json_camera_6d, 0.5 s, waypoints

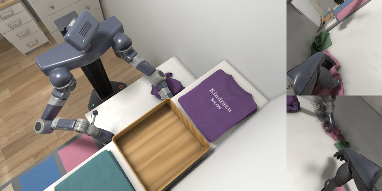R -226 266 1137, 0 38 93, 94 30 -13, 84, tips 15 -3 124, 21 96 126, 4 96 125, -13 97 122, -27 96 106. L 140 279 1250, -1 38 92, 64 -71 29, 39, tips 15 -19 124, 21 -73 126, 4 -73 125, -13 -73 122, -27 -75 109. Base. Camera 1286, 0 -37 -93
{"right": {"position": [-0.226, 0.266, 1.137], "rotation": [0.328, -0.876, 0.354, 0.945, 0.302, -0.127], "gripper": 0.084, "thumb": [0.015, -0.003, 0.124], "index": [0.021, 0.096, 0.126], "middle": [0.004, 0.096, 0.125], "ring": [-0.013, 0.097, 0.122], "little": [-0.027, 0.096, 0.106]}, "left": {"position": [0.140, 0.279, 1.250], "rotation": [-0.765, -0.597, 0.241, 0.644, -0.707, 0.294], "gripper": 0.039, "thumb": [0.015, -0.019, 0.124], "index": [0.021, -0.073, 0.126], "middle": [0.004, -0.073, 0.125], "ring": [-0.013, -0.073, 0.122], "little": [-0.027, -0.075, 0.109]}, "base": [0.000, 0.000, 0.000]}

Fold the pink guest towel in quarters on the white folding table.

{"right": {"position": [-0.226, 0.266, 1.137], "rotation": [0.328, -0.876, 0.354, 0.945, 0.302, -0.127], "gripper": 0.084, "thumb": [0.015, -0.002, 0.124], "index": [0.021, 0.096, 0.126], "middle": [0.004, 0.097, 0.125], "ring": [-0.012, 0.096, 0.121], "little": [-0.027, 0.096, 0.106]}, "left": {"position": [0.139, 0.279, 1.249], "rotation": [-0.765, -0.597, 0.241, 0.644, -0.707, 0.294], "gripper": 0.023, "thumb": [0.015, -0.027, 0.124], "index": [0.021, -0.062, 0.126], "middle": [0.004, -0.066, 0.125], "ring": [-0.013, -0.062, 0.122], "little": [-0.027, -0.066, 0.109]}, "base": [0.000, 0.000, 0.000]}
